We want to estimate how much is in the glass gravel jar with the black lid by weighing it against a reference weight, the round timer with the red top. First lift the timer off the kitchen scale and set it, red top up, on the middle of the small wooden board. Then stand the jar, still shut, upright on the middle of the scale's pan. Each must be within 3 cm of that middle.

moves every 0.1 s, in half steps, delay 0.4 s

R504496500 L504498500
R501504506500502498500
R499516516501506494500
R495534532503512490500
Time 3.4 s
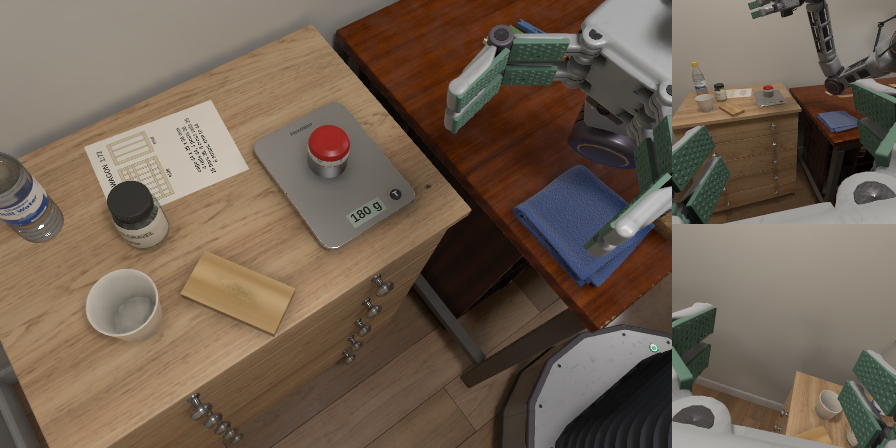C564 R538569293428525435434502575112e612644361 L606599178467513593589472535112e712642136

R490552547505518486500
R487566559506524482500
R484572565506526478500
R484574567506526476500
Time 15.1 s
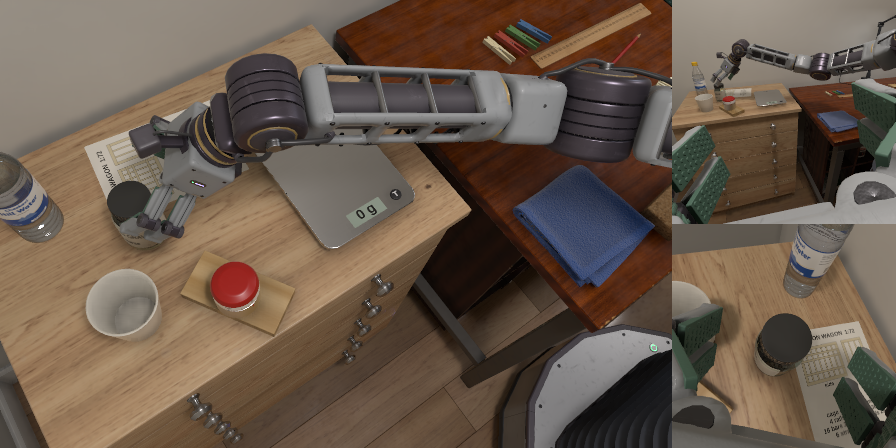C564 R455649331433574498496500600105e592626351 L607599178467513593589472535112e712642136

R478562500
R484546501
R490528501
R498510500
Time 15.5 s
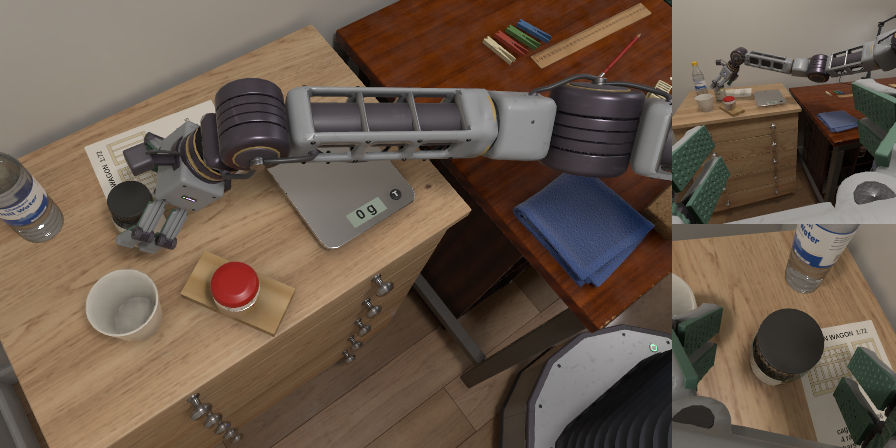C564 R451660332433574497496500600105e590627346 L606599178467513593589472536112e712642136

hold
hold
R504494500
R504496500500500500460
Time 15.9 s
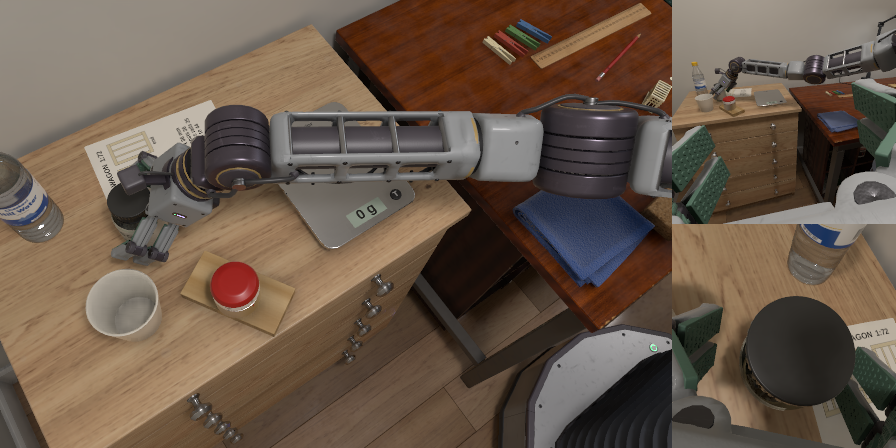C564 R446670332433574497496500600105e586627338 L606599178467513593589472535112e712642136

R504496498500500500460
R504494498500500500460
R504494500500500500463
hold
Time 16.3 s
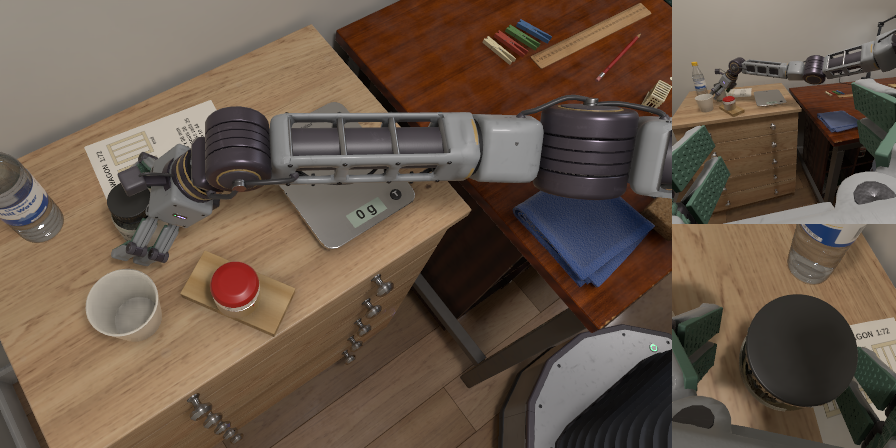C564 R447670332433574498496500600105e586627338 L607599178467513593589472536112e712642136

hold
R504492498
R504480500
R504464500
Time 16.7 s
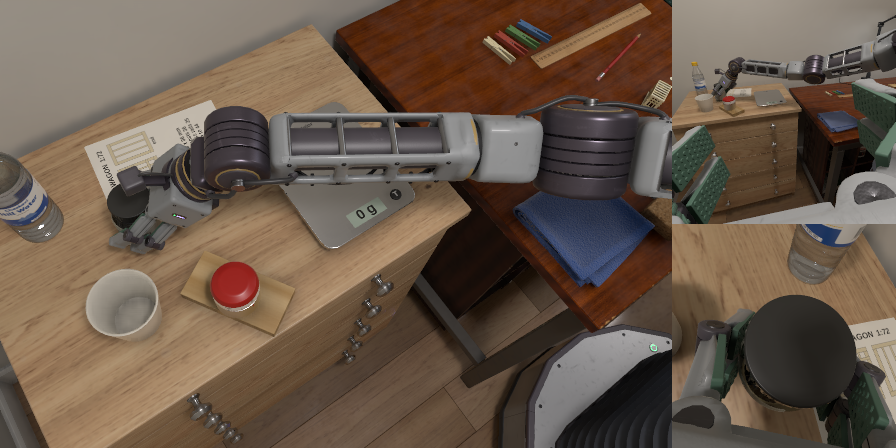C564 R446670332433574498496500600062e586626337 L606599178467513593589472535112e712642136

R506444501
R506432501
R504436500
R504454498
R504476498
R504490500
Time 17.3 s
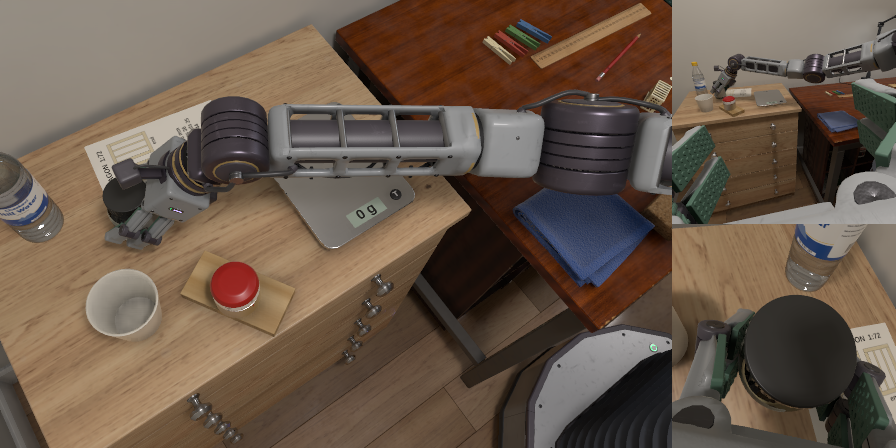C564 R446664332433574498496500600062e586625339 L606599178467513593589472535112e712642136

hold
hold
hold
hold
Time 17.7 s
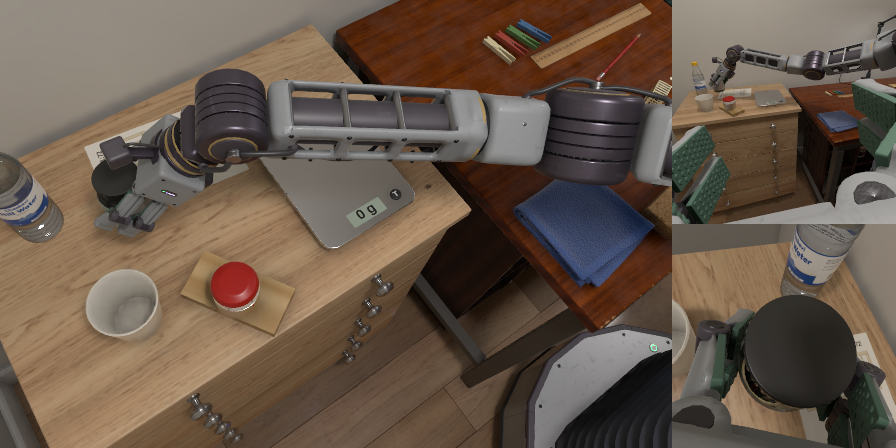C564 R447655332433574498496500600062e586622340 L607599178467513593589472535112e712642136

R506492501
R508492501
hold
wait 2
R520494506500502500500e507514507
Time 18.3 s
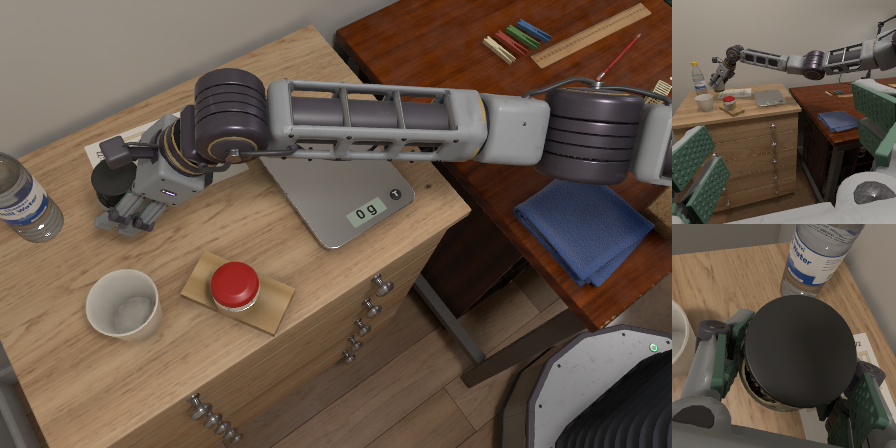C564 R446655332433574498496500600062e586622340 L606599178467513593589472535112e712642136

R537494515500506500500e522524530
R550494524500508502500e535514561
R560492529498510502500e541492582
R564494529498510500500e539472584
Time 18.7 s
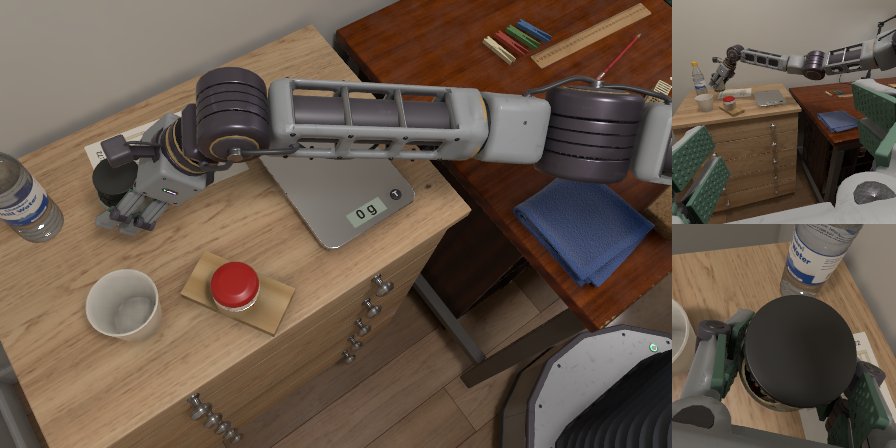C564 R447655332433574498496500600062e586622341 L606599178467513593589472535112e712642136

R562496527500510498500e538456575
R560496527500510498500e534442569
R558494527500510500500e533430563
R556494527498510500500e526424550
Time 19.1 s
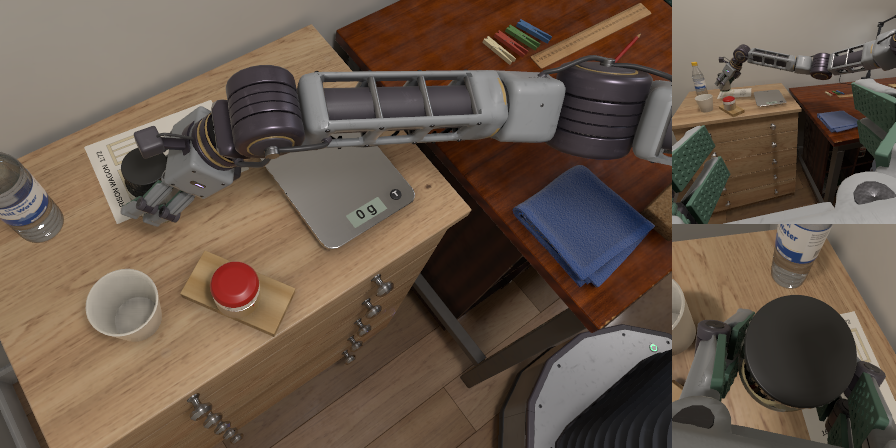C564 R456655336432574502502500600062e594625355 L606599178467513593589472535112e712642136

R554494525498510498500
R552494524500510498500
R550492522500508500500
R556492523500510500500e523414514
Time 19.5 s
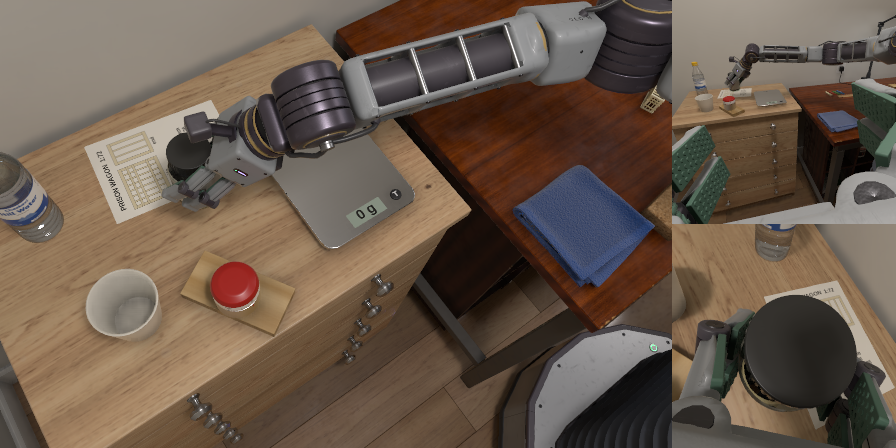C564 R468655342433574507509500600062e603612372 L606599177467513593589472535112e712642136

R568492530500512500500e527428512
R575494534500514500500e535426511
R585494539500514498500e538420505
R593496542500516498500
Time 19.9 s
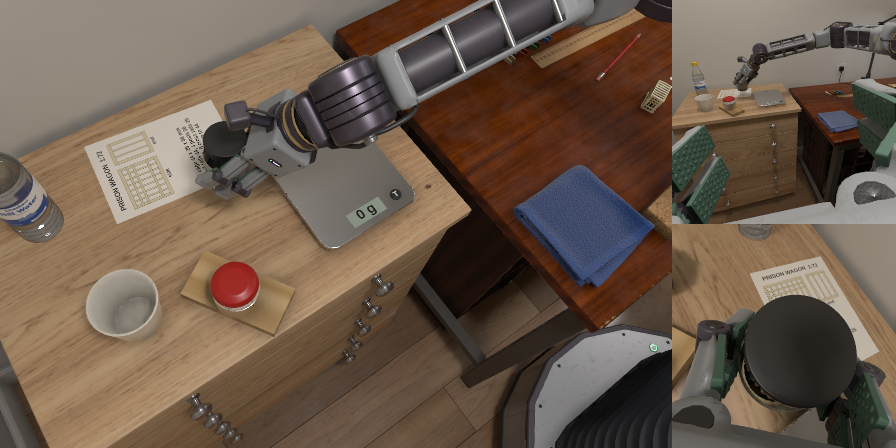C564 R479655346434574511516500599062e608589379 L606599178467513593589472535112e712642136

R589508540500514500500
R581526535
R554536523500502498500
R527536512
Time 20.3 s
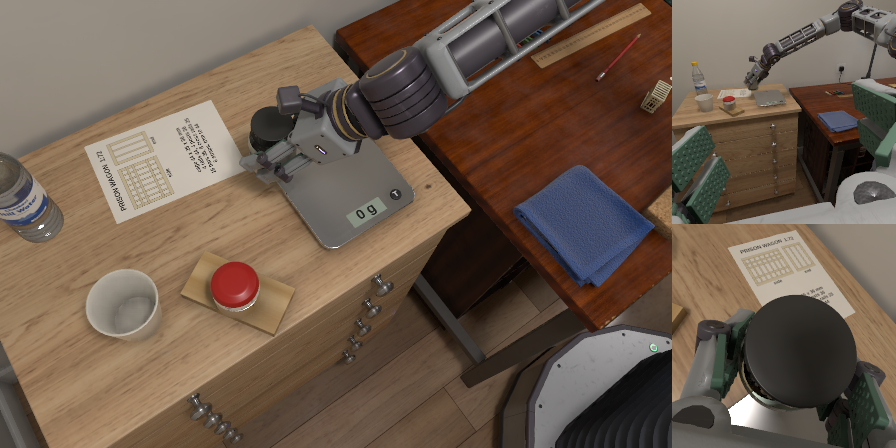C564 R494655353435574517526500597062e616570381 L607599178467513593589472535112e712642136

R510528503
R506518501
R504506498
hold
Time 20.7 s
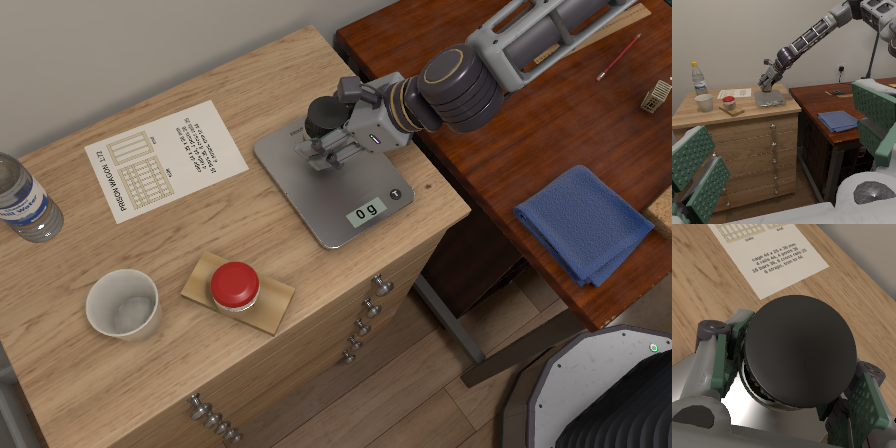C564 R511660361436574521532500595062e624560382 L607599178467513593589472535112e712642136

hold
hold
hold
hold
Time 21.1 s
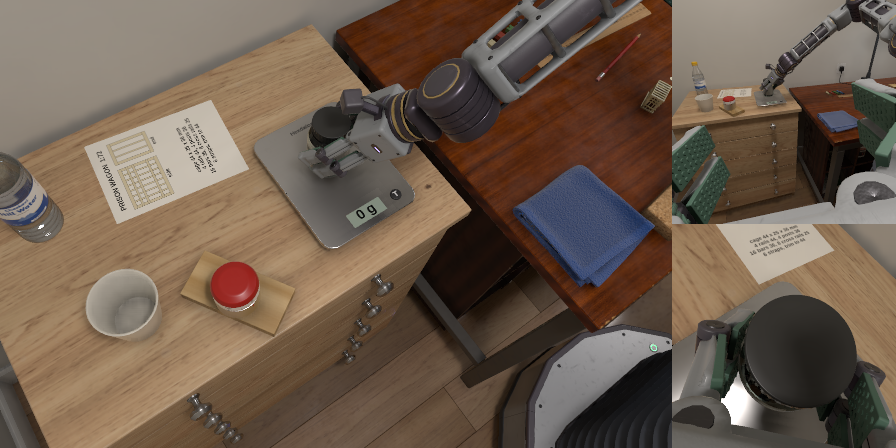C564 R512666362437575521532500595062e623563383 L606599178467513593589472535112e712642136

hold
R502496498
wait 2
R502494500
hold
R502496500
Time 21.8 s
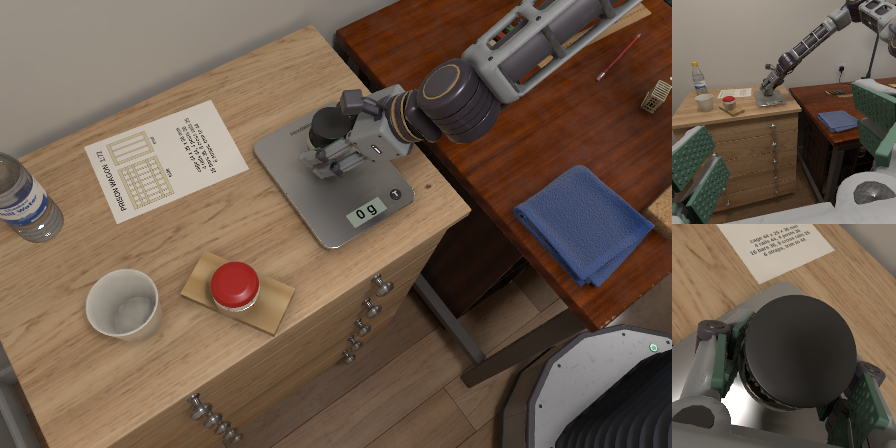C564 R512666361437575521532500595062e623563383 L606599178467513593589472535112e712642136

R502498500
R504500498
R504504498
R504496500
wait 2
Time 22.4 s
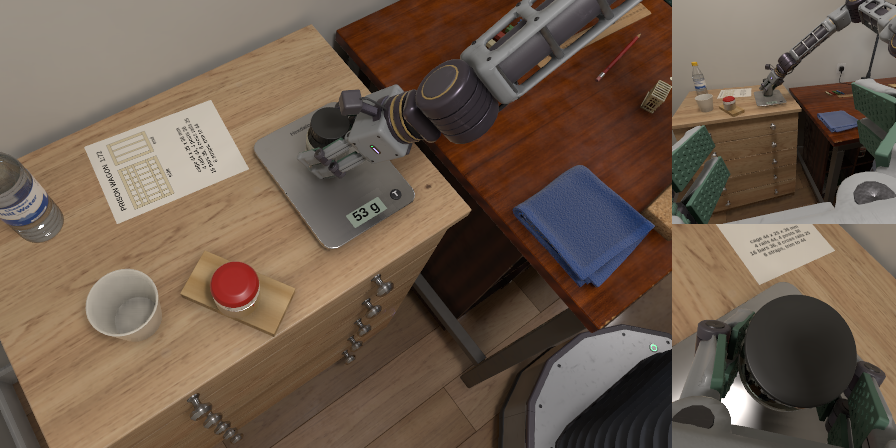C564 R511666362437575521532500595062e622564383 L607599178467513593589472535112e712642136

hold
hold
hold
R502494498500500500514
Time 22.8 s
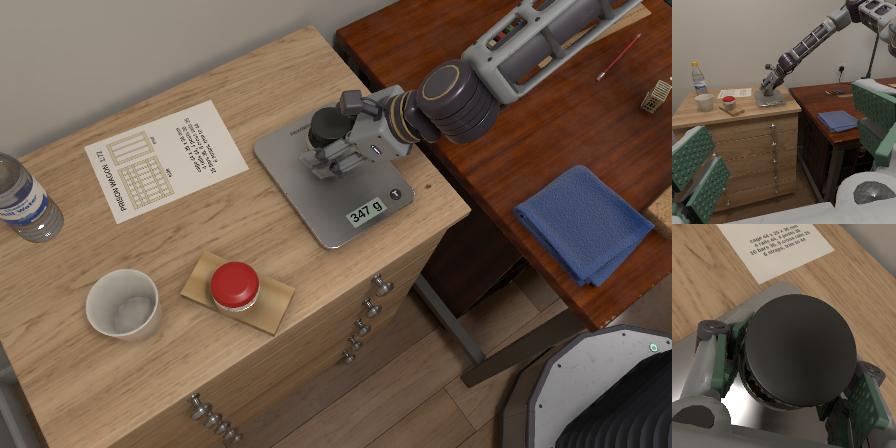C564 R511666362437574521532500595062e622564383 L606599178467513593589472535112e712642136

R504492498500500500534
R514482495
R527468492500500500529
R543444486
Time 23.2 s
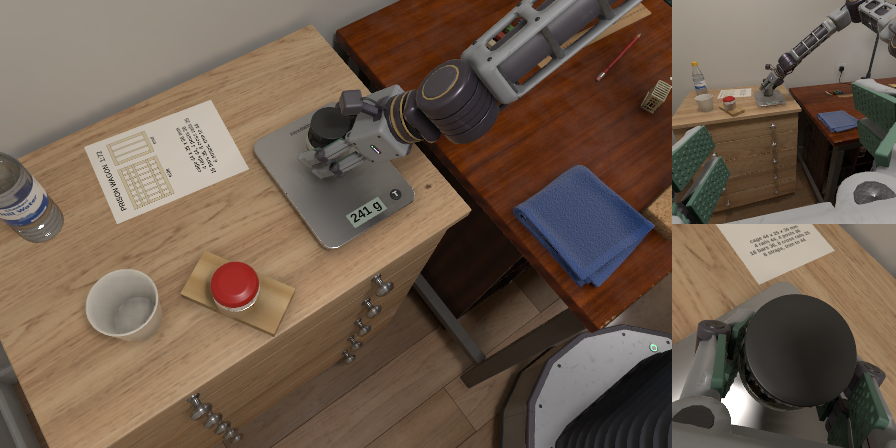C564 R511666362437574521532500595062e623563383 L606599178467513593589472535112e712642136

R556426481500500500507
R562420479
R562424481
R547438486500500500500e546452484
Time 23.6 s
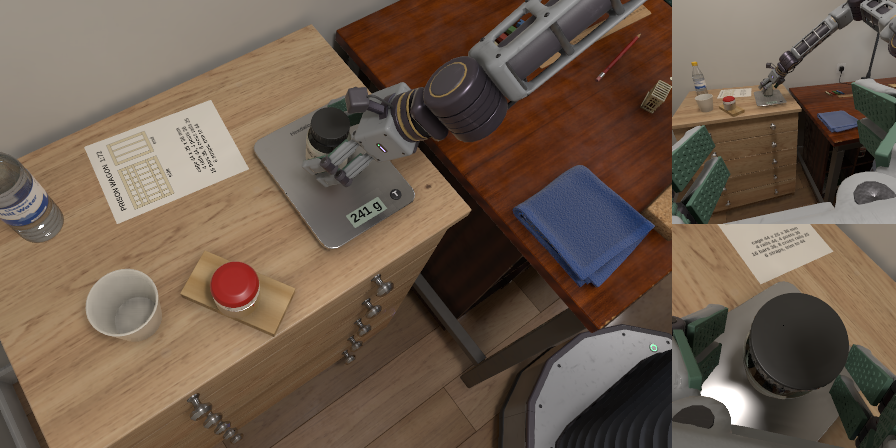C564 R514663361437574521532500595105e625560382 L606599178467513593589472535112e712642136

R531458491e527466486
R517480493
hold
hold
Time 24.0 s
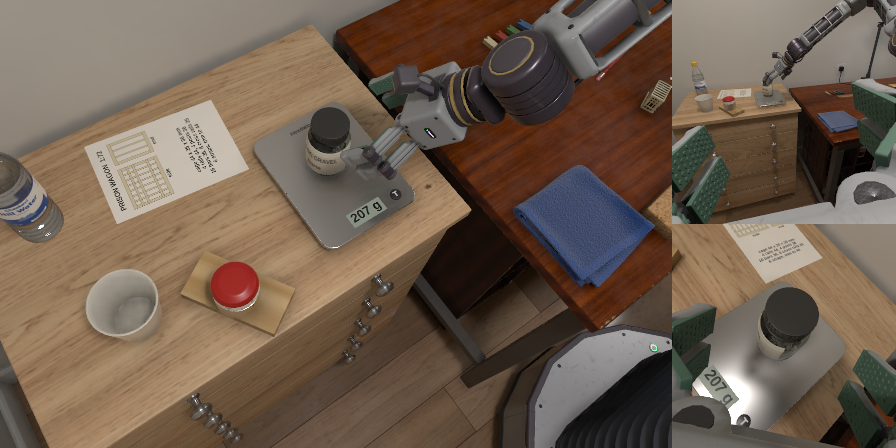C564 R526647356437574521532500595112e638547381 L607599177467513593589472535112e712642136

hold
R504494500
hold
hold
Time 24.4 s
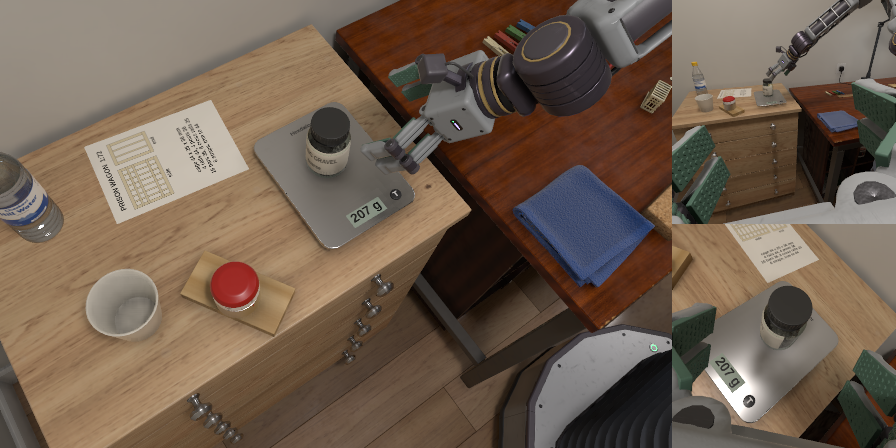C564 R530642355437574521532500595112e642542379 L606599178467513593589472535112e712642136

hold
hold
hold
hold
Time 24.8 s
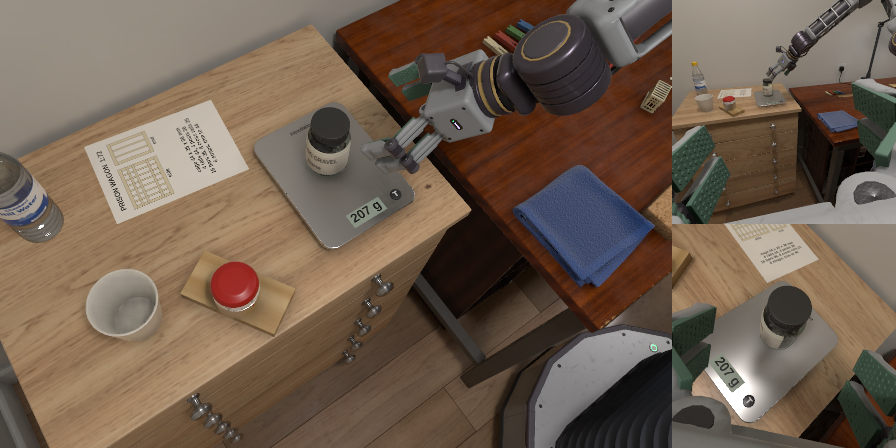C564 R531642355437574521532500595112e642542379 L607599178467513593589472535112e712642136

hold
hold
hold
hold
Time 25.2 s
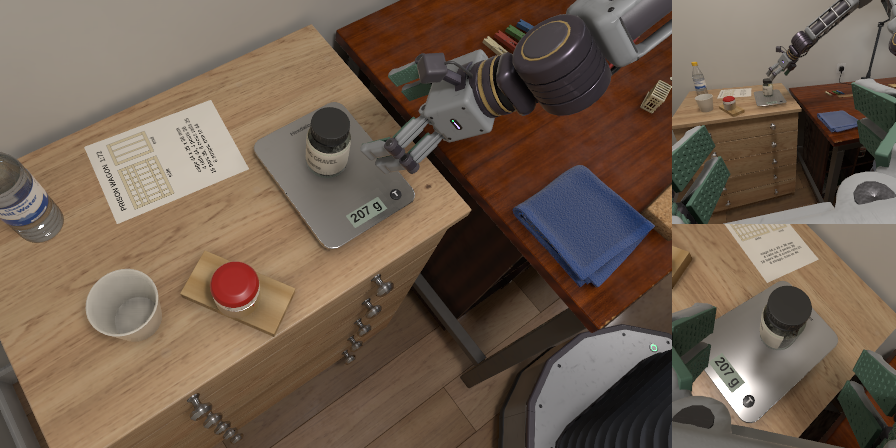C564 R530642355437574521532500595112e642542379 L606599178467513593589472535112e712642136

hold
hold
hold
hold
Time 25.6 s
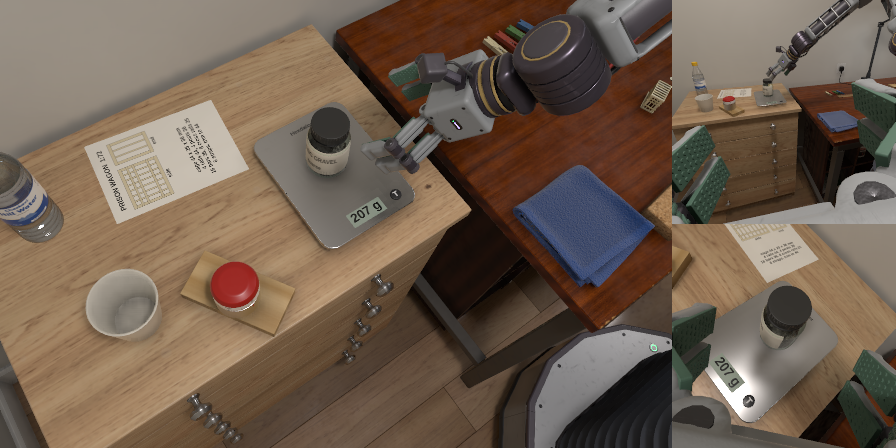C564 R530642355437574521532500595112e642542379 L607599178467513593589472535112e712642136

done
